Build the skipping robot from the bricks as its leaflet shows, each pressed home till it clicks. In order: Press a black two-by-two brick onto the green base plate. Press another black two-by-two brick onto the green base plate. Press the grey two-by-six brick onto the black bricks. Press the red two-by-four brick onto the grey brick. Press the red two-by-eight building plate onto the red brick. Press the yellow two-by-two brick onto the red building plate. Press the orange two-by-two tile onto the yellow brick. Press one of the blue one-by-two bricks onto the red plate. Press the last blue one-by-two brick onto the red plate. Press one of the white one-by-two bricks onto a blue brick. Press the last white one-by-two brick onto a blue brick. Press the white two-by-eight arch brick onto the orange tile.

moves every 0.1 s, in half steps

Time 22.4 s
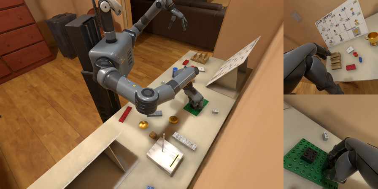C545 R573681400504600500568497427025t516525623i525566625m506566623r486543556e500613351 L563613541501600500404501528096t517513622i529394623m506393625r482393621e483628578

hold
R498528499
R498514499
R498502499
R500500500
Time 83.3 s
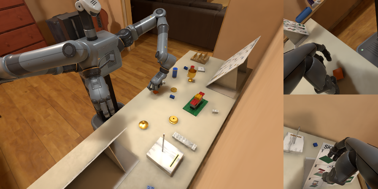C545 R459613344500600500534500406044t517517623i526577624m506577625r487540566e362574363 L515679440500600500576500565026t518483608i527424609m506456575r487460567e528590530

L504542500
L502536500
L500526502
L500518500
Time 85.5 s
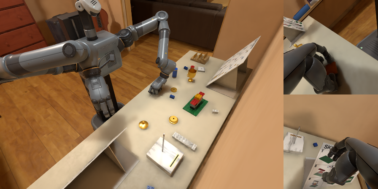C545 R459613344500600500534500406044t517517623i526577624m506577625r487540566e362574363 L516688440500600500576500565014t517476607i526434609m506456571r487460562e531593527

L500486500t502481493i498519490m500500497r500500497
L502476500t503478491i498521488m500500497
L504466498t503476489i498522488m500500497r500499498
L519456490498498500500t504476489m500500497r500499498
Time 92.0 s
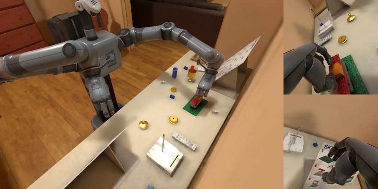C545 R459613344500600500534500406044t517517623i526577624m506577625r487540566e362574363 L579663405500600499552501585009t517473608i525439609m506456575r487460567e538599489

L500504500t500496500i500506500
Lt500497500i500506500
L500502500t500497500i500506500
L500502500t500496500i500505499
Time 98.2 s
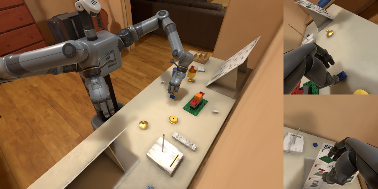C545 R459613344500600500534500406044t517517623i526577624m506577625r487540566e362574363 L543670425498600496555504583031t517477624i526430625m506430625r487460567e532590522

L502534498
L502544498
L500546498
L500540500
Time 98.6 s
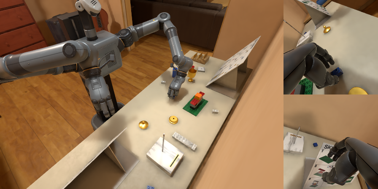C545 R459613344500600500534500406044t517517623i526577624m506577625r487540566e362574363 L543680424498600497555504583031t517477624i526430625m506430625r487460567e534593519

L500528500
L500516502
hold
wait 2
Lt500495500i500504500m500504500
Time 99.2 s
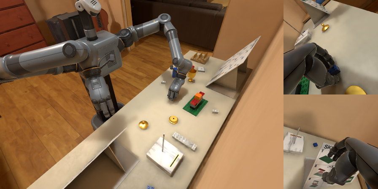C545 R459613344500600500534500406044t517517623i526577624m506577625r487540566e362574363 L543683425498600497555504583031t517477624i526430625m506430625r487460567e534595518

Lt500494500i500505500m500505500
Li500505500m500505500
Lt500495500i500505500m500505500
Lt500496500i500505500m500505500
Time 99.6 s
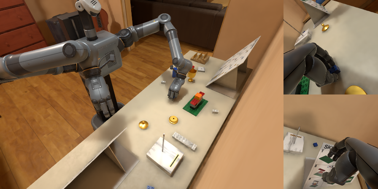C545 R459613344500600500534500406044t517517623i526577624m506577625r487540566e362574363 L543683425498600497555504583019t517471624i525436625m506436625r487460567e534595518

Lt500495500i500505500m500505500
Lt500495500i500505500m500505500
Lt500497499i500502499m500502499
Lt502482494i499508497m500508496r500500498
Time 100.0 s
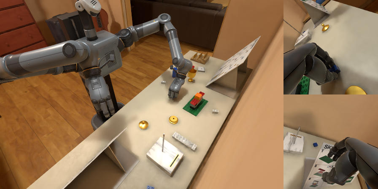C545 R459613344500600500534500406044t517517623i526577624m506577625r487540566e362574363 L543683424498600497555504583012t517469624i525439625m506440625r487460567e534595518

L500500500t504469486i499515494m500514492r500500497
Lt505463481i499518492m500517491r500500497
Lt504465482r500500497
Li498520492m500517491r500500497
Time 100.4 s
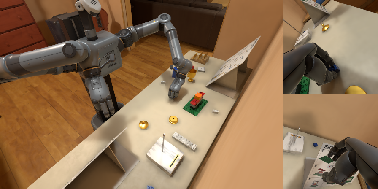C545 R459613344500600500534500406044t517517623i526577624m506577625r487540566e362574363 L543683425498600497555504583009t517465623i525440624m506440624r487460563e534595518

Lt505466483m500518491r500500497
Lr500500497
L500494500
L500480500r500499497
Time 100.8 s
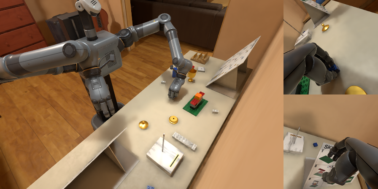C545 R459613344500600500534500406044t517517623i526577624m506577625r487540566e362574363 L543682424498600497555504583009t517466623i525440625m506440624r487459559e534595519

L503464496500502500500e496484500
L510446487500504500500
L525436473500508500500r500499499
L541434455500510500500
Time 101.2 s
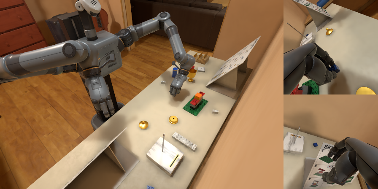C545 R459613344500600500534500406044t517517623i526577624m506577625r487540566e362575363 L546672422498600496558504581009t517466623i525440625m506440624r487458557e534592517

L553436439500512500500
L560444432502512500500e516504415
L564452430502512500500e511506404
L566458426500512500500e505514393
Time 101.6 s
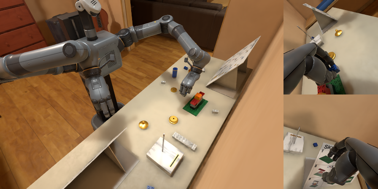C545 R459613344500600500534500406044t517517623i526577624m506577625r487540566e362575363 L559659408498600497565504576009t517466623i525440625m506440624r486458557e537593500

L558474433500512500500e495520394
L544500450500510498500
L530520468500506498500
L515526488
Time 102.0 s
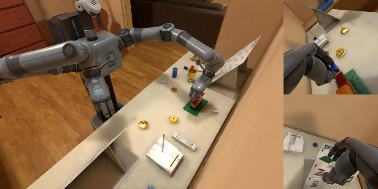C545 R459613344500600500534500406044t517517623i526577624m506577625r487540566e362575363 L568658396497600498571504570009t517466623i525440625m506440624r486458557e536598480

L504522500
L500512502
hold
hold
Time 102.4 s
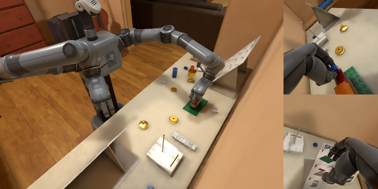C545 R459613344500600500534500406044t517517623i526577624m506577625r487540566e362574363 L569661396497600497571504571009t517466623i525440625m506440624r486458557e536600479

L500508498500500502500
L500514496500498504500
L500516496
L500510498
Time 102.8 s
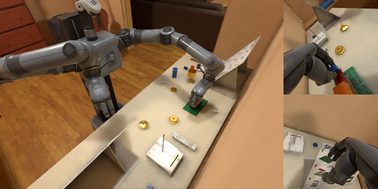C545 R459613344500600500534500406044t517517623i526577624m506577625r487540566e362574363 L569663395496600498570505571009t517466623i525440625m506440624r486458557e536602478

L500508500
L500508500
hold
hold
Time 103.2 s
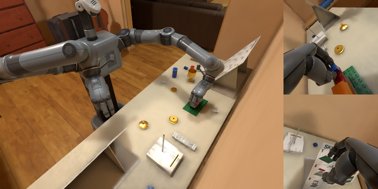C545 R459613344500600500534500406044t517517623i526577624m506577625r487540566e362574363 L569664395496600498570505571009t517466623i525440625m506440624r486458557e536602478

L498502500
L498502502
hold
L500502500
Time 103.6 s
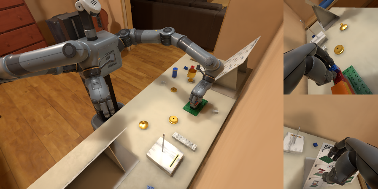C545 R459613344500600500534500406044t517517623i526577624m506577625r487540566e362574363 L569665396496600498570505571009t517466623i525440625m506440624r486458557e536602478

L500508500
L500512500
L500516500
L500518500
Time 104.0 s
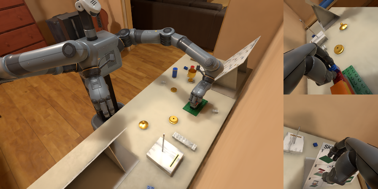C545 R459613344500600500534500406044t517517623i526577624m506577625r487540566e362574363 L569665395496600497570505571009t517466623i525440625m506440624r486458557e536603478

hold
L500518500
hold
R502502496
L498518500
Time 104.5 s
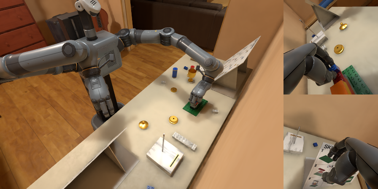C545 R458613344500600500534500406044t517517623i526577624m506577625r487540566e361575363 L569665396496600497570505571009t517465623i525440625m506440624r486458557e536603478

L498518498504502500500
hold
L498518500502500500500
hold
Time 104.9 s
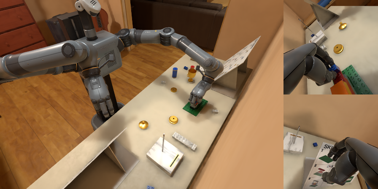C545 R458613344500600500534500406044t517517623i526577624m506577625r487540566e361575363 L569665395498600499570503571009t517466623i525440625m506440624r486458557e536603478

hold
hold
L500520500
hold
R504500500
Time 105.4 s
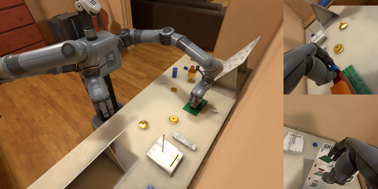C545 R458613344501600500534500406044t517517623i526577624m506577625r487540566e361575363 L569665395498600498570503571009t517466623i525440625m506440624r486458557e536603478

hold
hold
L498520500502500500500
L498520500504500498500
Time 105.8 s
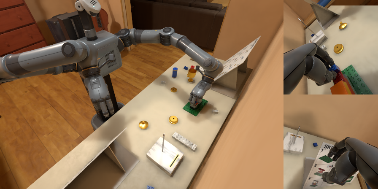C545 R458613344500600500534500406044t517517623i526577624m506577625r487540566e361575363 L569666395498600499570502571009t517466623i525440625m506440624r486458557e536602478

R504502498
hold
hold
L500508500t503482493i499510496m500509496
L500500500t500499500i500501500m500501500e498492498
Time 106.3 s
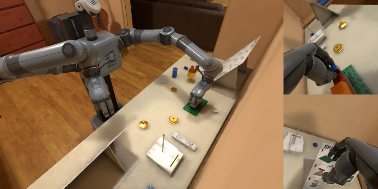C545 R458613344500600500534500406044t517517623i526577624m506577625r487540566e362575363 L569665395499600500570501571010t517467623i525440624m506441624r486458557e536602478

L500498500t500501500i500499500m500499500
L500494502t500501500i500498500m500498500
L500474504496500502500i500498500m500498500
L500456502494500503500t500501500i500497500m500498500
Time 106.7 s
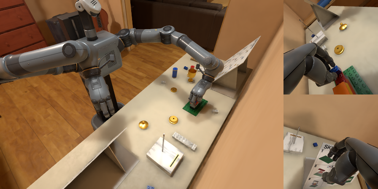C545 R459613344500600500534500406044t517517623i526577624m506577625r487540566e361575363 L569662396498600498570503571014t517469623i525437625m506438625r486458557e536600479

L500466502t500505500i500495500m500495500r500501504
L498488500498500500500t500504500i500496500m500496500r500501505
L500500500t500503500i500498500r500501505
Lr500501505
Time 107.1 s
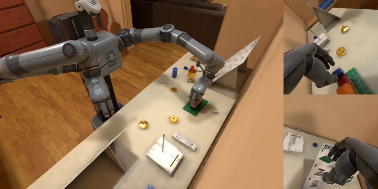C545 R459613344500600500534500406044t517517623i526577624m506577625r487540566e362575363 L568659396498600497570504571022t517473623i525433625m506434625r487459561e536599480

Lr500501505
hold
Lt500496500i500505500m500505500r500500502
L500502500
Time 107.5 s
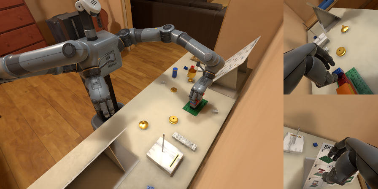C545 R459613344500600500534500406044t517517623i526577624m506577625r487540566e362575363 L569659396498600497570504571018t517471623i525436625m506436625r487460566e536599480

Lt500496500i499505500m500505500
L500502500t500496500i499506500m500505500
L500502500i499506500m500505500
L500502500t500496500i499506500m500505500
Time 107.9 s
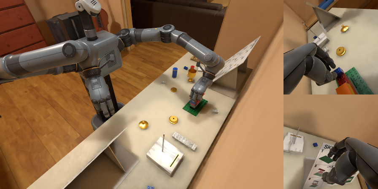C545 R459613344500600500534500406044t517517623i526577624m506577625r487540566e362575363 L569659396498600497570504571008t517467623i524442625m506442625r487460567e536599480

L498502500t500496500i499506500m500505500
L498502500t500496500i500505500m500505500
L500506500t500496500m500504500
L500510500t500496500
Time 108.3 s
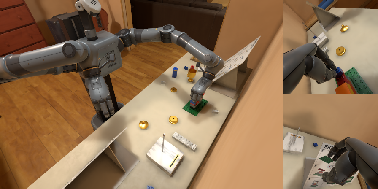C545 R459613344500600500534500406044t517517623i526577624m506577625r487540566e362575363 L568660396498600497570504571000t517462623i524448625m506448625r487460567e537600480

L500514500t500496500
L500516500t500497499i500502499m500502499
L502516502t502486494i499508496m500506497r500500498
Lt501492497i500505498m500502499r500500497
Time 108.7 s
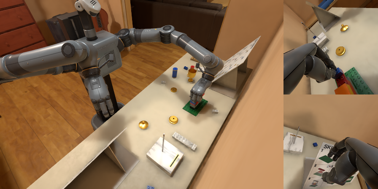C545 R458613344500600500534500406044t517517623i526577624m506577625r487540566e361574363 L568661395498600496570504571000t517459623i524449624m506452622r487460565e537600480

L504514503t502481493i499511496m500508497r500500497
Lt505470484i498519492m500513493r500500497
Lt506466481i498521490m500514492r500500497
L502496502t505471484i499517492m500510494r500500498
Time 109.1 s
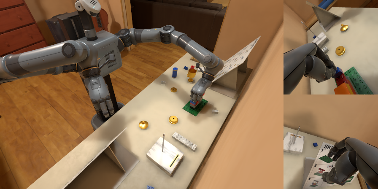C545 R458613344500600500534500406044t517517623i526577624m506577625r487540566e362575363 L568661396498600497570504571000t516457622i524450625m506454622r487460562e537600480

L500468500500500500500t502489494i500503497m500496499r500500502e498480504
L498446498t501511501i501488501m500486502r500500505e497470506
L496444498t500519502i501484501m500482502r500500505e497476504
L499448512i501485500m500484502e499478512
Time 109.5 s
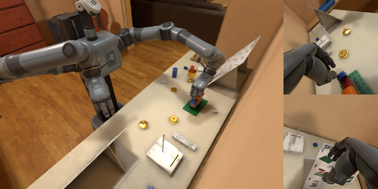C545 R459613344500600500534500406044t517517623i526577624m506577625r487540566e362574363 L568652395498600496570504571008t517465623i525440625m506442623r487460566e536596481

L506448532500502500500m500489501e500474530
R500500500 L511454559500504500500
L512470585500504500500t500501500i500498500
R500498502 L514486601500504502500
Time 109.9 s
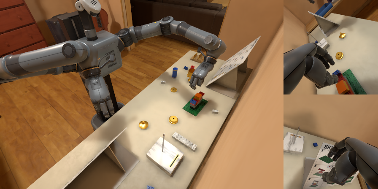C545 R459613344500600500534500406044t517517623i526577624m506577625r487540566e361574363 L570643407498600496571504570028t516476624i525431625m506431624r487460567e537591492

L517500605500504502500
L516508603500506502500e494494571
L516514601e492494565
L516516599502504500500e489498562
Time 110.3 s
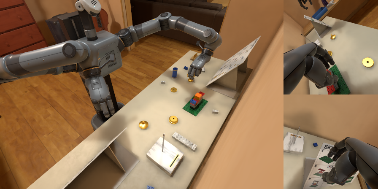C545 R459613344500600500534500406044t517517623i526577624m506577625r487540566e362574363 L574645433498600496574504567028t516476624i526431625m506431624r487460567e536590509

R498500500 L514518599502506500500e487502558
L514522599500506502500e486504554
R500500500 L516526601500504502500e484502550
L516526601502504502500
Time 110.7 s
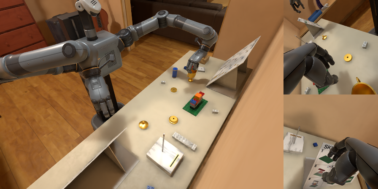C545 R459613344500600500534500406044t517517623i526577624m506577625r487540566e361575363 L577650455498600496576504564028t516476624i526431625m506431624r487460567e532590522

L516526599502504502500
L516526599500504500500
L516526599500504500500
L514526599502504500500
